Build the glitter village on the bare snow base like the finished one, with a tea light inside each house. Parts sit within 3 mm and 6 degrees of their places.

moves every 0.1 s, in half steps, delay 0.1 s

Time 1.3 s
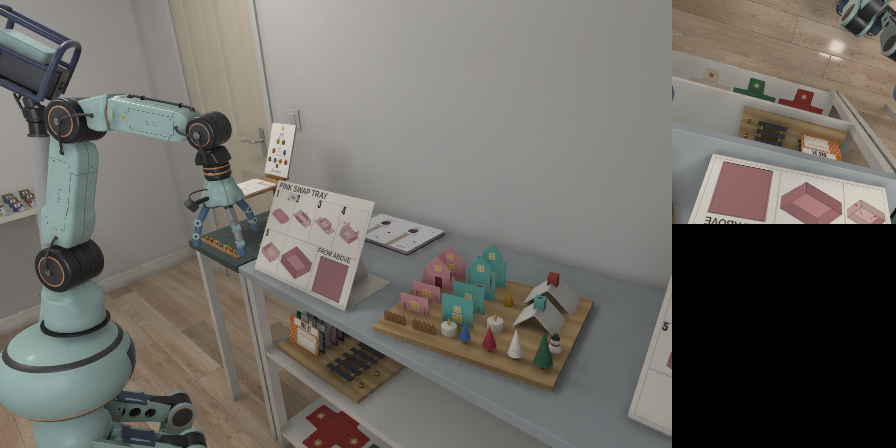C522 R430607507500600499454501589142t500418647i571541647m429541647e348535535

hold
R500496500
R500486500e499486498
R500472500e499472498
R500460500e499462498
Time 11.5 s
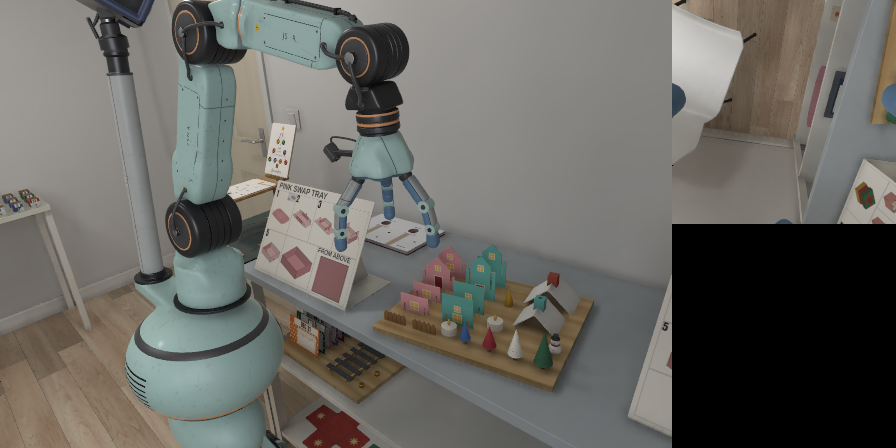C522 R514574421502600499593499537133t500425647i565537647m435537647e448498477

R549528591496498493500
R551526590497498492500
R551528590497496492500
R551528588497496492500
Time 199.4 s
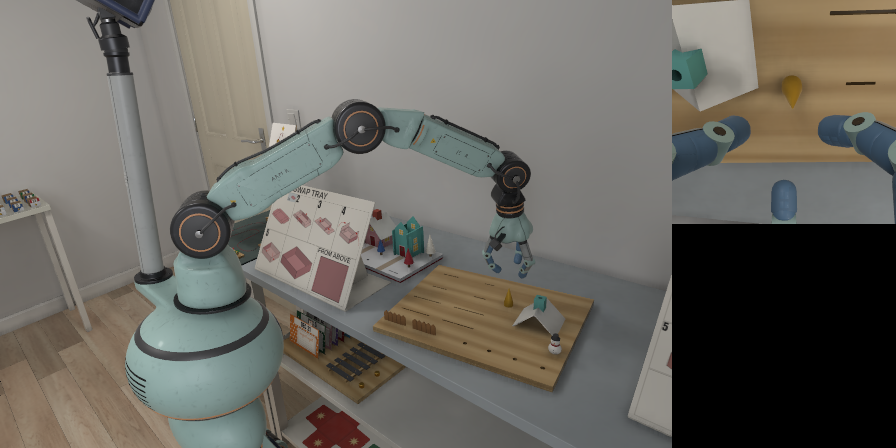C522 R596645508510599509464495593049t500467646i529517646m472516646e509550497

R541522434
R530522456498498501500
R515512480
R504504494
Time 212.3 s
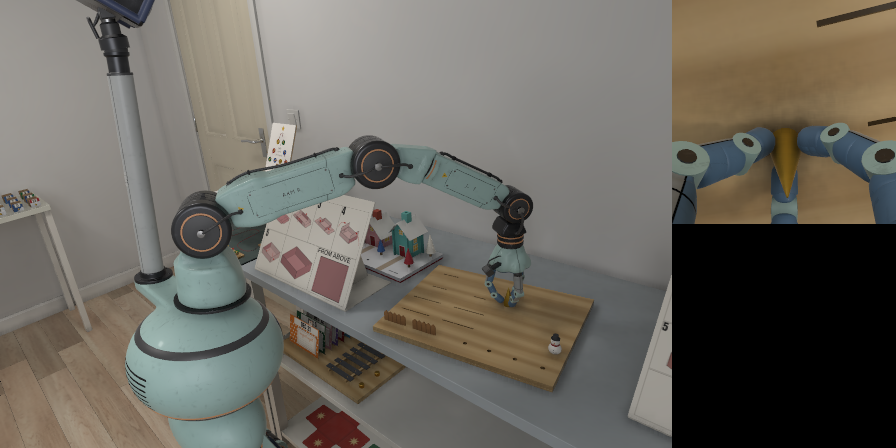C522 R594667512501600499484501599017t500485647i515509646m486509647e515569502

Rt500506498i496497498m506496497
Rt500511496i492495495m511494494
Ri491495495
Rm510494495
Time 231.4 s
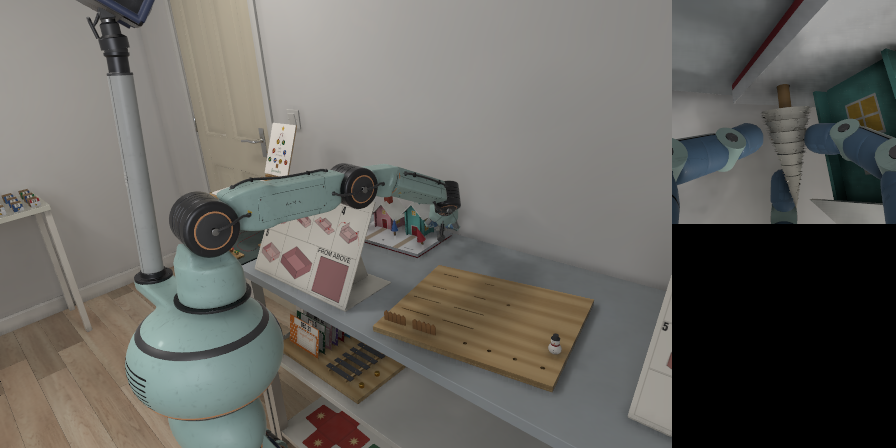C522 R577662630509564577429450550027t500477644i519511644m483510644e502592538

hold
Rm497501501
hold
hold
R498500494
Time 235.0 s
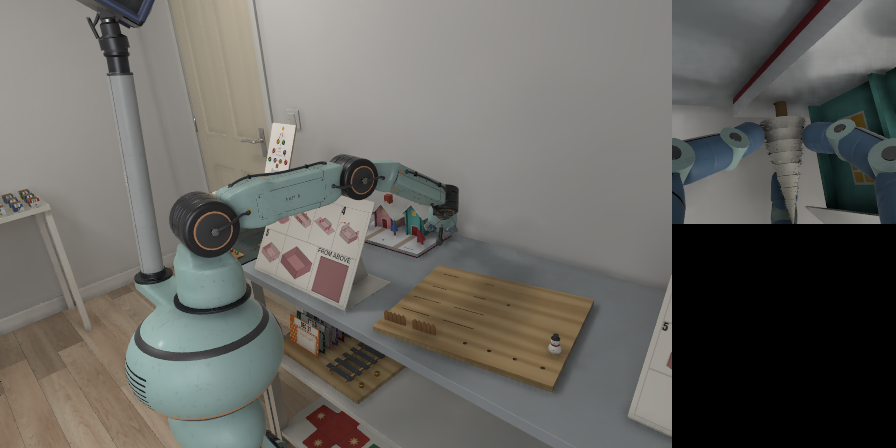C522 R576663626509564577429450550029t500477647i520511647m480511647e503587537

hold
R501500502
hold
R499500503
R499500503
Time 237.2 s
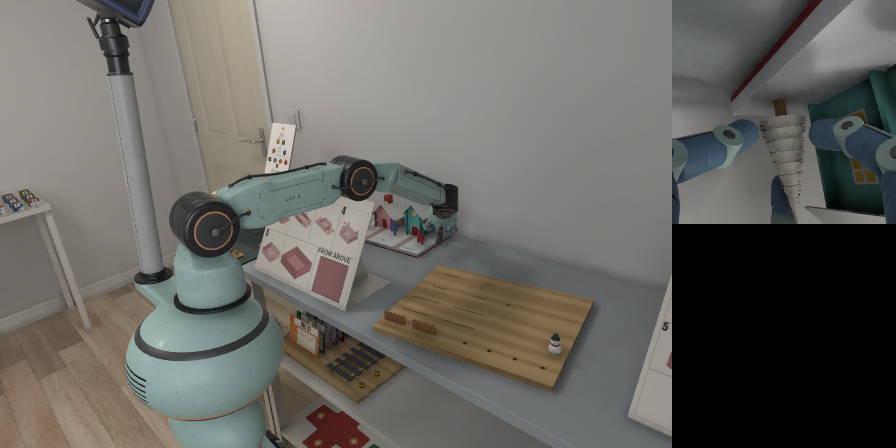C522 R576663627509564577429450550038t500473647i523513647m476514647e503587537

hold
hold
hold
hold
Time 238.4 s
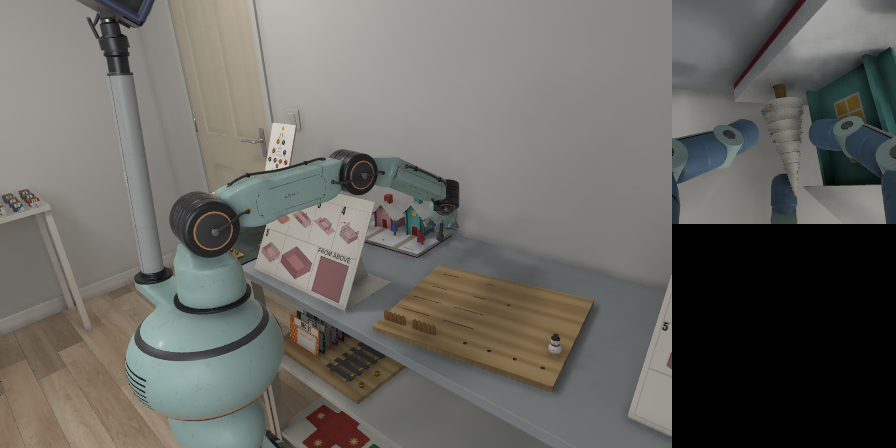C522 R576659626509564576429451550038t500473647i523513647m476514647e503583536

R511460484
R512452479497498497500
R497456478489494493500
R480464477481490487500
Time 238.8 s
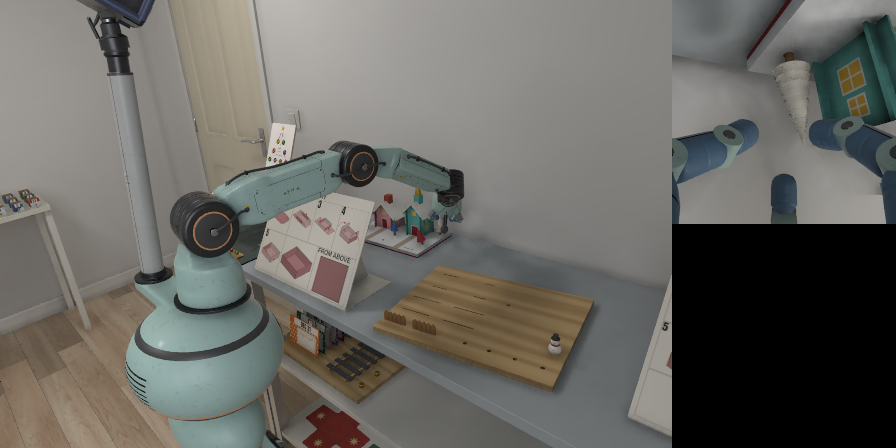C522 R578651622509565576428452550038t500473647i523513647m476514647e504576534

R468468479477486482500
R461474479473482484500
R457484479472482484500
R454496482472482484500
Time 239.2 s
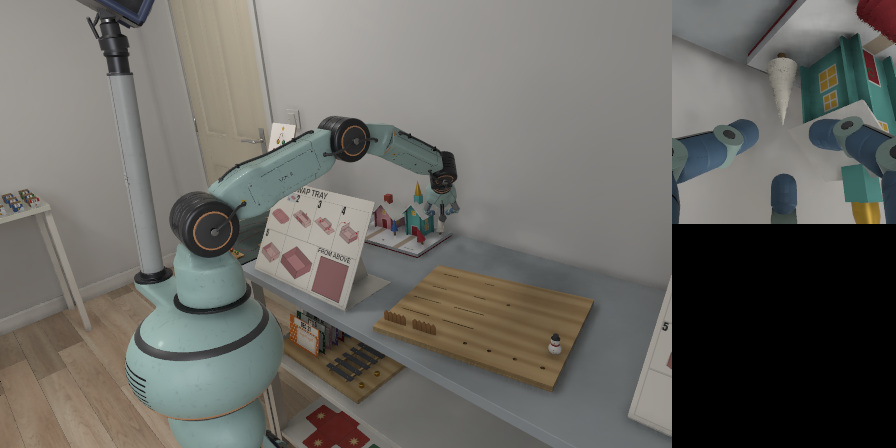C522 R572644617510575566419468548038t500473647i523513647m476514647e499560535

R453508486473480484500
R450518489474480485500
R453526491475482487500
R456528494477484489500
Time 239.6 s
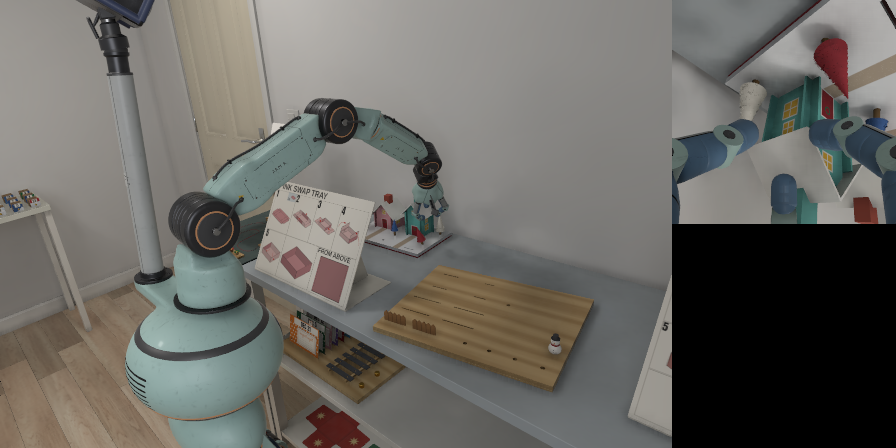C522 R562645613511585551409487541038t500473647i523513647m476514647e493550537

R465524495480486492500
R472518497484488495500
R484512497
R493504498
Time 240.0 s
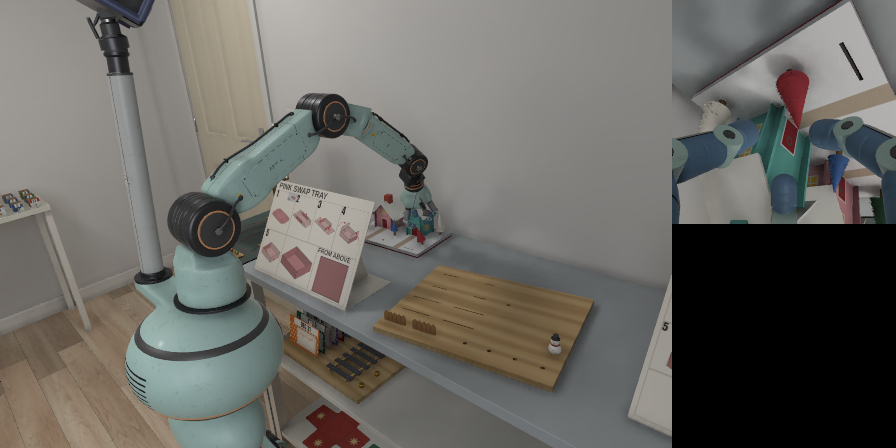C522 R554651612512591539405499531038t500473647i523513647m476514647e489548540

hold
hold
hold
R503512501t500506500i490495500m510494500
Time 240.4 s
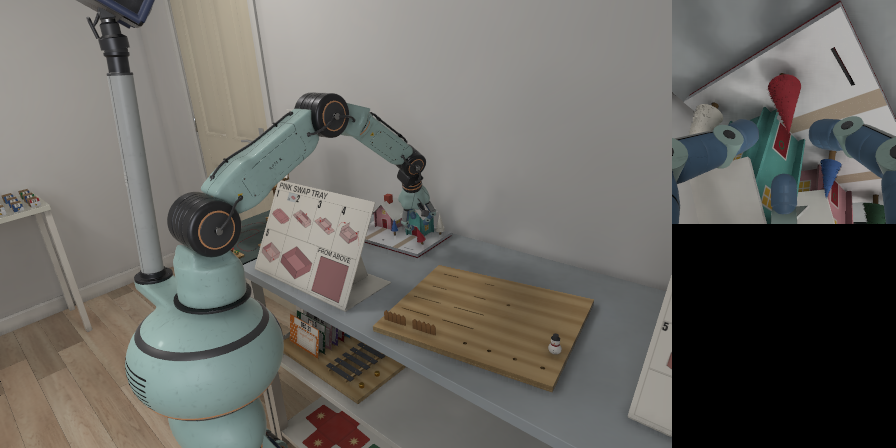C522 R553651611512591539405499531038t500473647i523513647m476514647e489548541

R504524501
R504528501t500506500i495497500m505497500
R502526499t500506499i497498499m503498499
R502524499t500503499i497498499m504498499
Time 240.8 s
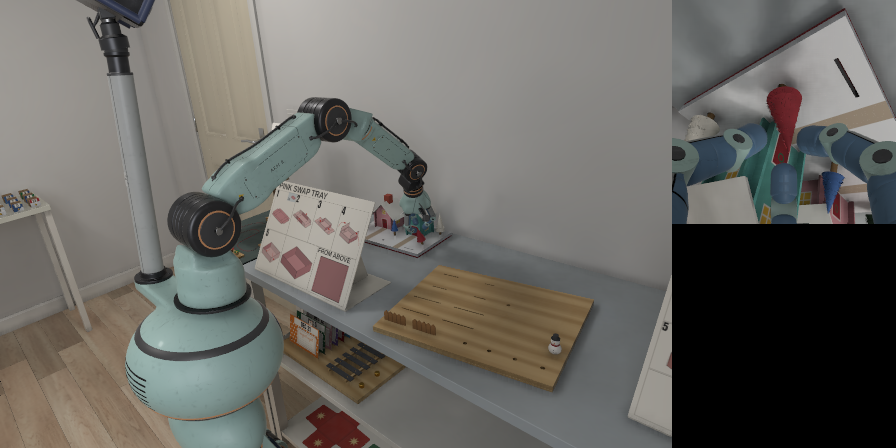C522 R554656611511592539405499531022t500480647i516509647m484509647e490551541

R503518501t500505498i492495497m508495497
R503514501t500501499i498499499m502499499
R502514499t500504499i496497498m504498498
R502508499t500499501i501501501m499501501
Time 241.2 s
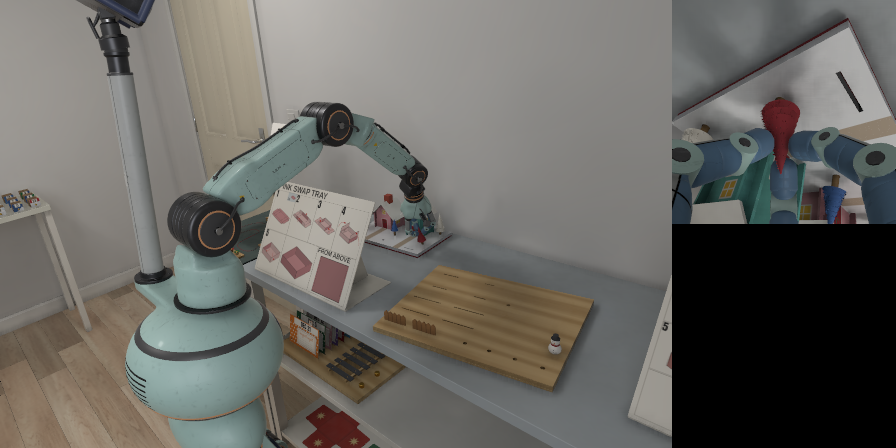C522 R555660611512592539405499531011t500484645i511506645m489506645e491554542

R504504501t500502499i496498498m504498498
R504502501t500505498i493495497m508495496
R506502500i493495496
R506502500t500505498
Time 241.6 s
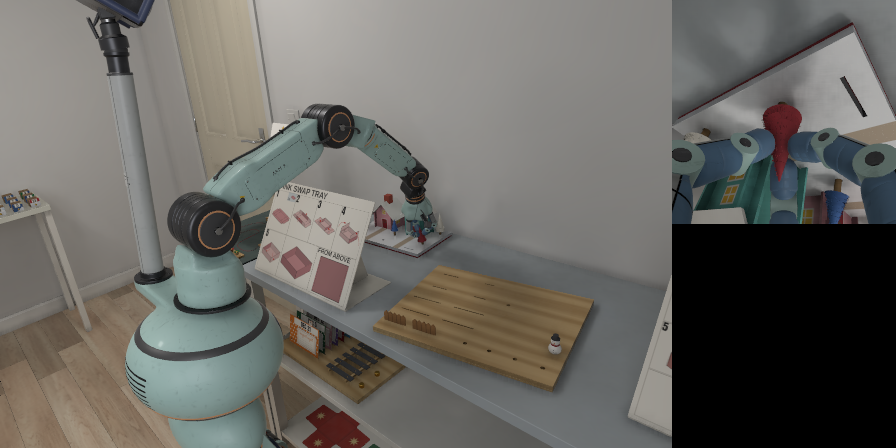C522 R555660611512592539405499531010t500484645i510506645m490506645e492555542

R506504500i494496497m507497497
R507504502t500504498i496497498m506498497
R507504502m505498497
Rt500503499i497497499m505499498
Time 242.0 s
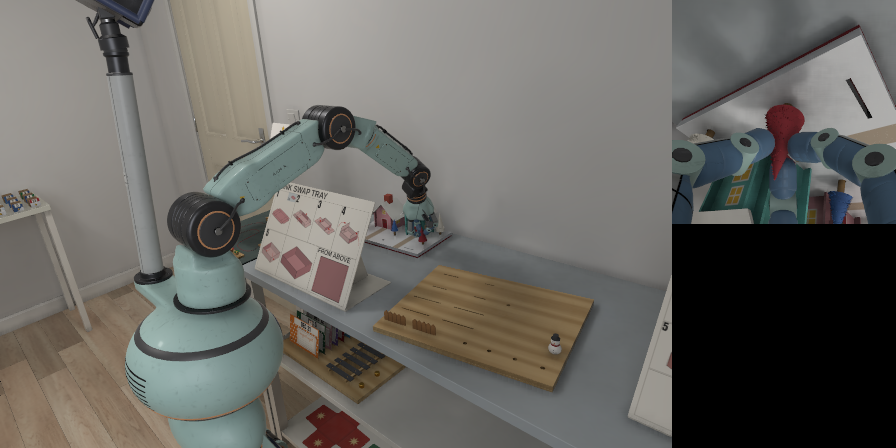C522 R556660611512592539405499531010t500484646i510506645m490505645e492556542

R504504501
Ri496497498m505498498
Ri497497498m503497498
R503504501t500503499i498498499m501497499
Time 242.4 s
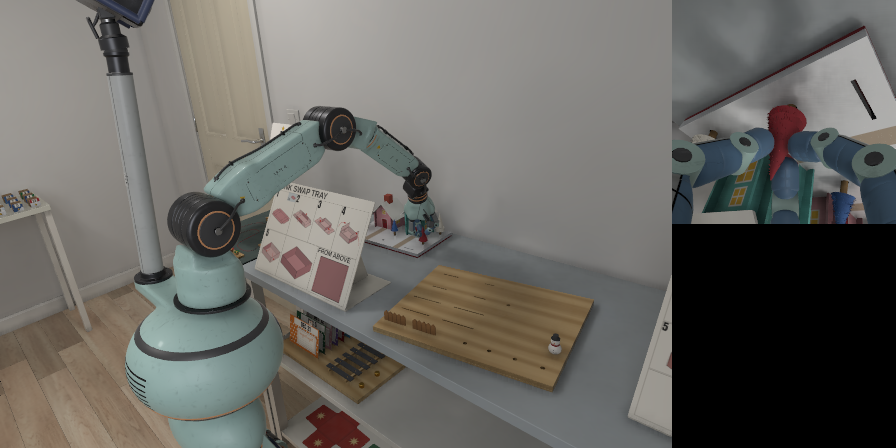C522 R557660611512592539405499531010t500484646i510506645m491506645e493557542

Rt500502499i499498500m501498500
Ri500499500m500498500
Rt500501499
Ri500499500m500499500
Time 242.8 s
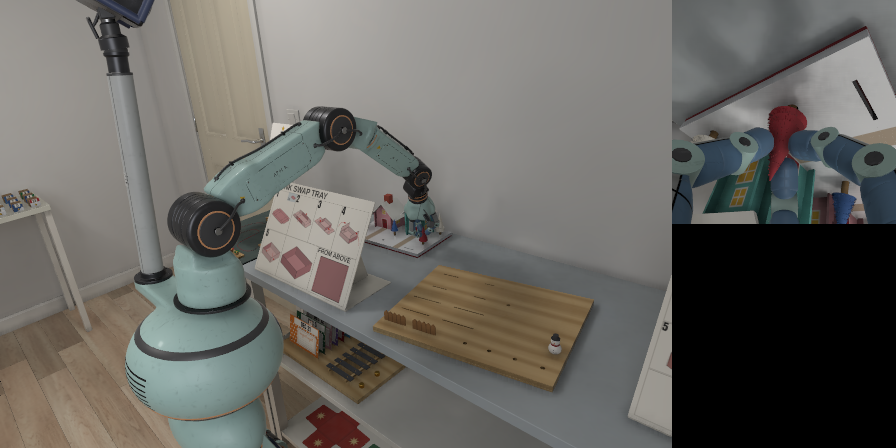C522 R557660611512592539405499531011t500484646i511506646m490506646e493557542

hold
Rt500503499i497498499m503497498
R498502501499500496500t500504498i496497497m504496497
R497502503498500494500
R497502503496500493500i496497498
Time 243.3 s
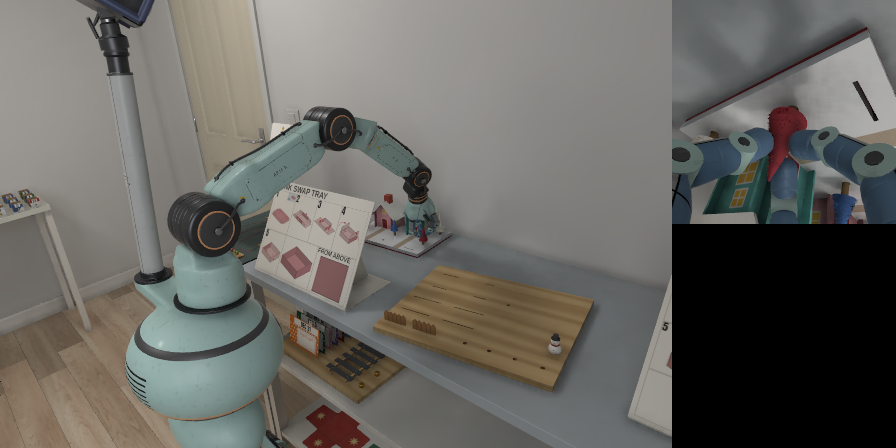C522 R557661611513592538405500531011t500483646i511506646m490506645e492556542

R497502503496500493500t500504499
Rt500505498i495497497m505496497
Rt500507497i493496496m507495496
Ri492495496
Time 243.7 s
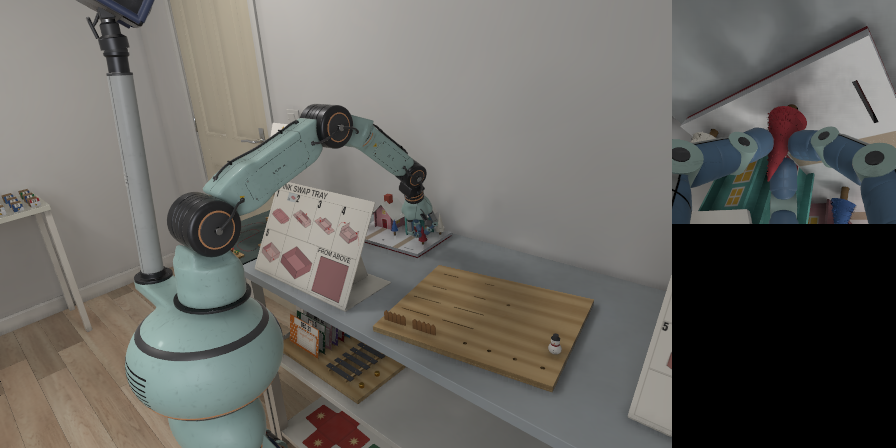C522 R557661612516592536405505531011t500483646i511506645m490506645e491555543

hold
Rt500507497
hold
R501502502t500505498i494496497m505496497
Rt500502499i498499499m502499499
Rt500499500i501501500m499501500
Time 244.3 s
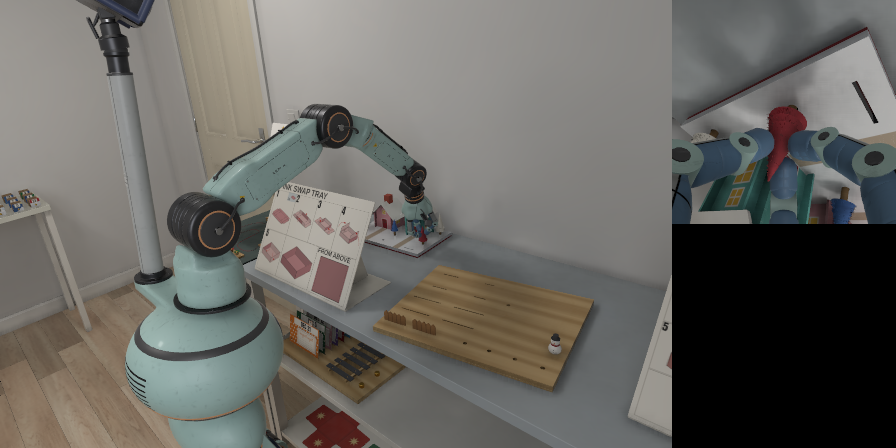C522 R557661612516592536405505531010t500484645i510506645m490506645e491555543

Rt500497500i503502500m497501500
Rt500495500i505502500m496502500
Ri504502500
Rt500499500i505503500m495503500
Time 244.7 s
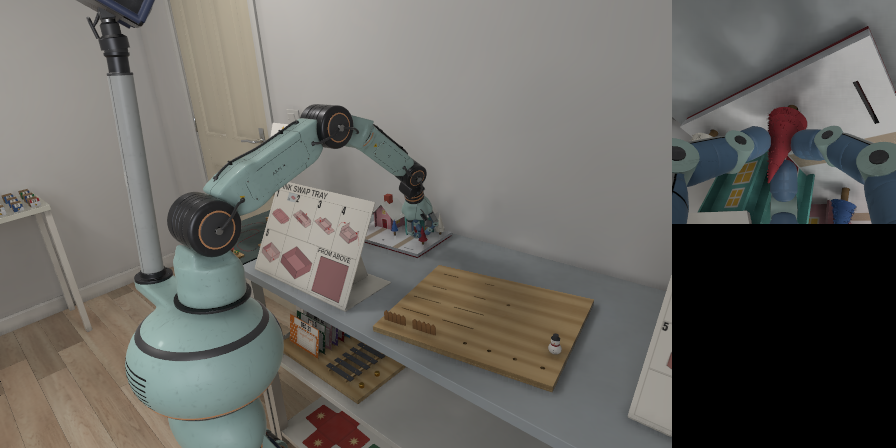C522 R557661612516592536405505531017t500480645i513507645m487507645e491555543

Rt500500501i504503501m495503501
Rt500499501
Ri502501501
hold
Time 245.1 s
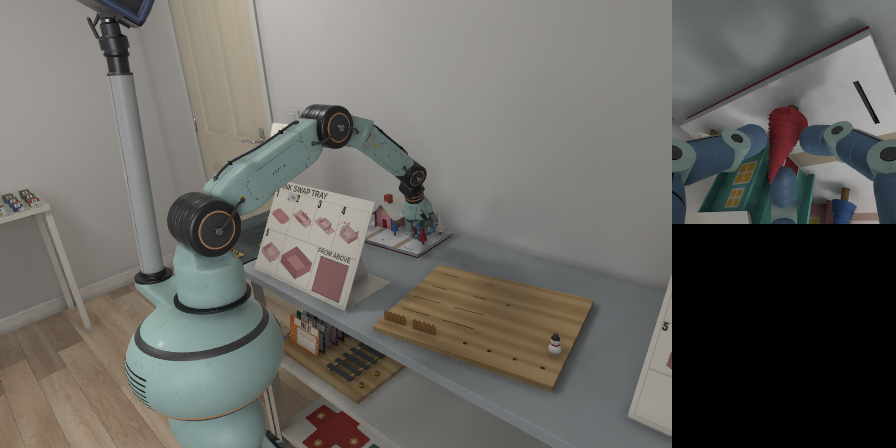C522 R557661612516592536405505531026t500479646i518510646m482510646e491555543

Rm499501500
R500498500
R499488498
R497476499498502501500
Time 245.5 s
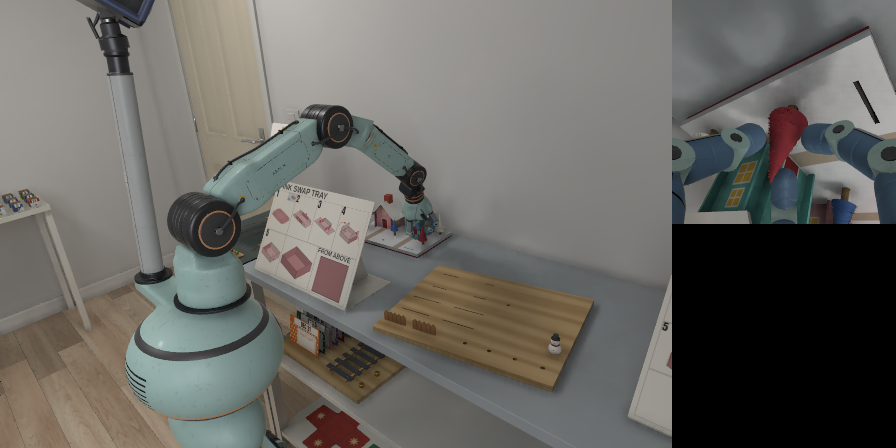C522 R557661612516592536405505531028t500478646i519511646m481511646e491555543

R497470497
R495470497
R491466497500506500500
R483466499500514500500
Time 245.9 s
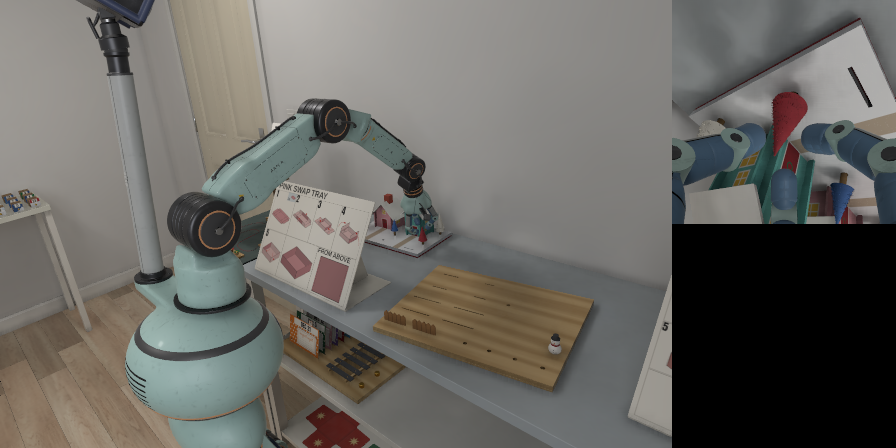C522 R556655611517592535405505532028t500478646i519511646m481511646e489551542

R474474504500522500500i501501500
R470484510500530500500
R470488512502534499500
R470490512502532499500
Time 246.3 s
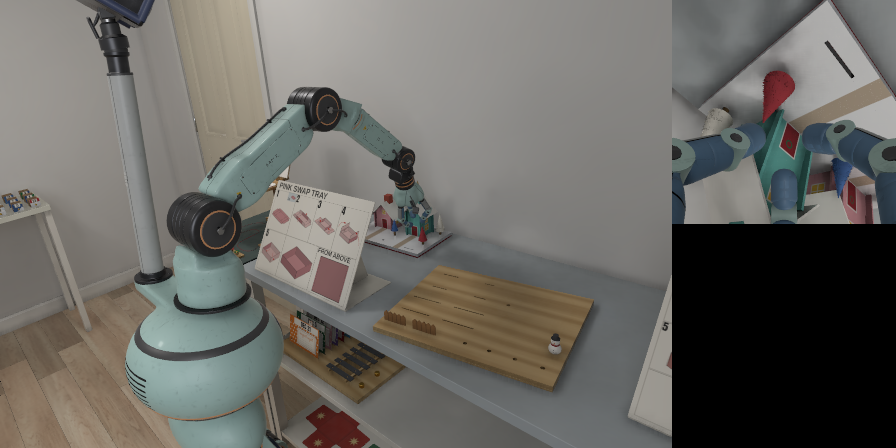C522 R551649612522592533412505546028t500478646i519511646m481511646e484544543

R470490512502534499500
R470490512503534497500
R470492512505534496500
R471494514506534498500
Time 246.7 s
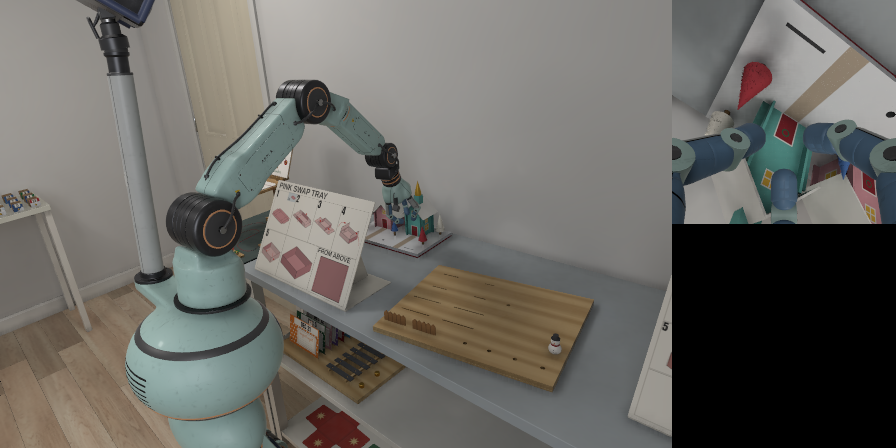C522 R545647615531591528426505567029t500478647i520512646m481511646e478539545

R476494516506534498500
R479498518506534498500
R480502522507534496500
R481504525509534495500
